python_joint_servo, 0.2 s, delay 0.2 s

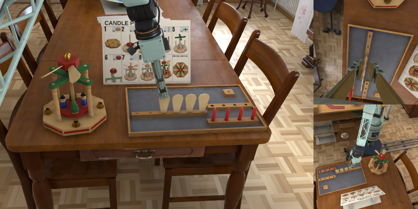R joints 33 37 103 -22 33 73, 671 -507 893, 1 -26 -97, 100 3 0, 25. Torso joints 34. Base. Camera -358 -345 1544, 82 -11 -57, -11 -99 4
arm.servo_j([0.582, 0.648, 1.798, -0.392, 0.579, 1.273])
arm.gripper.move(0.025)
torso.move(0.034)
base.move(0.000, 0.000, 0.000)

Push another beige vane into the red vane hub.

arm.servo_j([0.596, 0.691, 1.804, -0.407, 0.524, 1.282])
arm.gripper.move(0.024)
